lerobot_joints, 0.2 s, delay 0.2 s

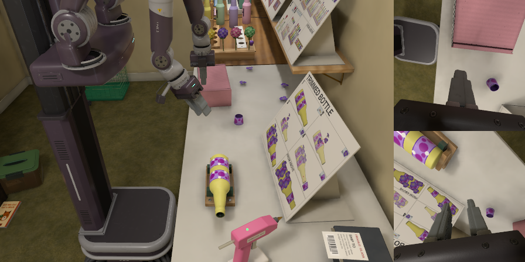R joints -2 23 48 114 1 -35 -48, 409 -178 191, 50 1 -87, -66 66 -37, 30. L joints -12 28 52 83 2 16 -80, 402 116 152, 0 -1 -100, 100 0 0, 0. Torso joints 830. Base. Camera 465 -1124 777, -7 82 -57, 100 5 -5
{"right_j1.pos": -2.0, "right_j2.pos": 23.3, "right_j3.pos": 47.9, "right_j4.pos": 113.7, "right_j5.pos": 0.6, "right_j6.pos": -35.0, "right_j7.pos": -47.6, "right_grip.pos": 32, "left_j1.pos": -11.8, "left_j2.pos": 28.0, "left_j3.pos": 52.5, "left_j4.pos": 82.9, "left_j5.pos": 1.9, "left_j6.pos": 16.4, "left_j7.pos": -80.0, "left_grip.pos": 0, "t1.pos": 829.9, "forward.pos": 0.0, "left.pos": 0.0, "turn_left.pos": 0.0}

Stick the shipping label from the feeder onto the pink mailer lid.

{"right_j1.pos": -2.0, "right_j2.pos": 23.2, "right_j3.pos": 47.9, "right_j4.pos": 113.8, "right_j5.pos": 0.6, "right_j6.pos": -35.0, "right_j7.pos": -47.6, "right_grip.pos": 32, "left_j1.pos": -11.8, "left_j2.pos": 27.9, "left_j3.pos": 52.5, "left_j4.pos": 83.0, "left_j5.pos": 1.9, "left_j6.pos": 16.4, "left_j7.pos": -80.0, "left_grip.pos": 0, "t1.pos": 829.9, "forward.pos": 26.3, "left.pos": -125.0, "turn_left.pos": 0.1}
